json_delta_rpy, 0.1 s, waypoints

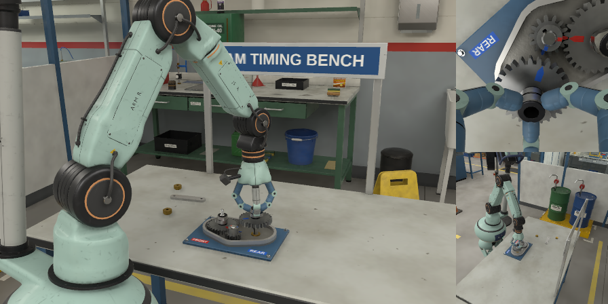R 399 -107 79, 0 -4 -100, 79 61 -3, 21, tips 0 -18 131, 16 9 131, -16 8 132. Base. Camera -507 -695 581, 77 57 -29, 59 -80 -2

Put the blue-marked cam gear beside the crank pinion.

{"arm": {"position": {"x": 0.0, "y": 0.1, "z": -4.0}, "rotation": {"roll": 0.1, "pitch": -0.2, "yaw": -0.2}, "grip": 0.04, "thumb": {"thumb_x": 0.0, "thumb_y": 12.8, "thumb_z": -9.7}, "index": {"index_x": -19.9, "index_y": -9.4, "index_z": -14.1}, "middle": {"middle_x": 21.0, "middle_y": -9.3, "middle_z": -17.0}}, "base": {"forward": -0.7, "left": -0.2, "turn_left": 0.0}}
